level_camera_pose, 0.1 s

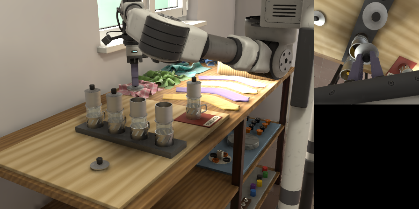R -77 320 1139, 0 100 1, -10 -1 100, 16. Base. Camera 540, -1 33 94, 100 2 0
R481580535500600501490499600016 B500500500

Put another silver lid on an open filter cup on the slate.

R476579529500600500490500600009
